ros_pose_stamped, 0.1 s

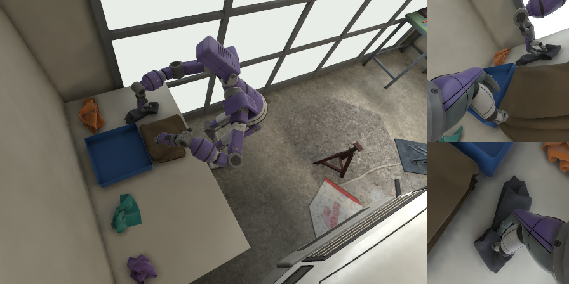R 585 -92 29, -66 -14 -74, 73 15 -67, 5, tips 17 39 123, 20 58 125, 4 58 125, -13 54 121. L 526 266 164, 15 -8 -99, -85 50 -17, 51, tips 15 -14 124, 21 -80 126, 4 -80 126, -12 -81 122. Base. Camera 562 938 1469, -22 -43 -87, -97 21 15
right_pose: {position: {x: 0.5847, y: -0.0918, z: 0.0291}, orientation: {x: -0.589, y: -0.724, z: 0.282, w: 0.224}}
right_gripper: {position: 0.0045}
right_thumb: {thumb_x: 0.0166, thumb_y: 0.0387, thumb_z: 0.1231}
right_index: {index_x: 0.0201, index_y: 0.0585, index_z: 0.1248}
right_middle: {middle_x: 0.0038, middle_y: 0.0580, middle_z: 0.1248}
right_ring: {ring_x: -0.0129, ring_y: 0.0538, ring_z: 0.1212}
left_pose: {position: {x: 0.5263, y: 0.2656, z: 0.1637}, orientation: {x: -0.495, y: 0.865, z: -0.073, w: 0.044}}
left_gripper: {position: 0.0515}
left_thumb: {thumb_x: 0.0152, thumb_y: -0.0135, thumb_z: 0.1242}
left_index: {index_x: 0.0210, index_y: -0.0801, index_z: 0.1257}
left_middle: {middle_x: 0.0038, middle_y: -0.0799, middle_z: 0.1255}
left_ring: {ring_x: -0.0124, ring_y: -0.0806, ring_z: 0.1217}
base: {forward: 0.0000, left: 0.0000, turn_left: 0.000}

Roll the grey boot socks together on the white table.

right_pose: {position: {x: 0.5860, y: -0.0915, z: 0.0280}, orientation: {x: -0.599, y: -0.738, z: 0.242, w: 0.195}}
right_gripper: {position: 0.0000}
right_thumb: {thumb_x: 0.0168, thumb_y: 0.0540, thumb_z: 0.1170}
right_index: {index_x: 0.0200, index_y: 0.0488, index_z: 0.1215}
right_middle: {middle_x: 0.0041, middle_y: 0.0535, middle_z: 0.1229}
right_ring: {ring_x: -0.0129, ring_y: 0.0536, ring_z: 0.1211}
left_pose: {position: {x: 0.5262, y: 0.2653, z: 0.1637}, orientation: {x: -0.495, y: 0.865, z: -0.073, w: 0.044}}
left_gripper: {position: 0.0517}
left_thumb: {thumb_x: 0.0154, thumb_y: -0.0134, thumb_z: 0.1242}
left_index: {index_x: 0.0210, index_y: -0.0796, index_z: 0.1257}
left_middle: {middle_x: 0.0038, middle_y: -0.0793, middle_z: 0.1255}
left_ring: {ring_x: -0.0124, ring_y: -0.0799, ring_z: 0.1217}
